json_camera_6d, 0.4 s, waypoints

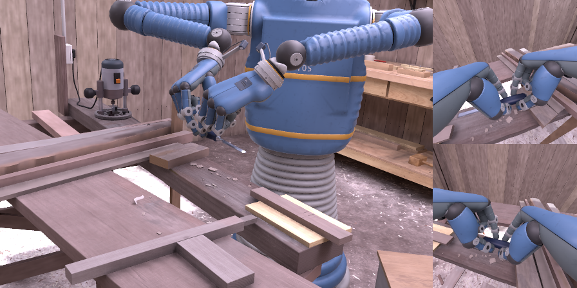R -43 -51 1421, 18 98 -6, -82 12 -56, 10, tips 26 48 198, 29 100 200, 11 70 104, -19 67 92. L -15 -39 1382, -32 73 60, 81 -12 57, 9, tips 27 -50 198, 29 -98 200, 11 -72 101, -19 -68 90. Camera 510, 5 -95 -30
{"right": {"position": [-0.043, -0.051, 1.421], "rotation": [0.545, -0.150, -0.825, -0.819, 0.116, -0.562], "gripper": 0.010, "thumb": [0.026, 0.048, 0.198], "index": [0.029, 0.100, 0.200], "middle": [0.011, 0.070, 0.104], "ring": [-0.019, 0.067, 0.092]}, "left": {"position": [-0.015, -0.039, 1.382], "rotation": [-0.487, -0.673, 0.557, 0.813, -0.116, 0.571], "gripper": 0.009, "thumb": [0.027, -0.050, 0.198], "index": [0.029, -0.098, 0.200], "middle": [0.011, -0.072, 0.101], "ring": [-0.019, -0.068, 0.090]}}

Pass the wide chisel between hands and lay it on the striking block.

{"right": {"position": [-0.043, -0.051, 1.421], "rotation": [0.547, -0.151, -0.823, -0.817, 0.116, -0.564], "gripper": 0.000, "thumb": [0.029, 0.072, 0.191], "index": [0.033, 0.076, 0.192], "middle": [0.011, 0.072, 0.101], "ring": [-0.019, 0.069, 0.090]}, "left": {"position": [-0.015, -0.039, 1.382], "rotation": [-0.487, -0.674, 0.556, 0.813, -0.116, 0.571], "gripper": 0.014, "thumb": [0.027, -0.046, 0.198], "index": [0.028, -0.101, 0.200], "middle": [0.011, -0.072, 0.101], "ring": [-0.019, -0.069, 0.090]}}
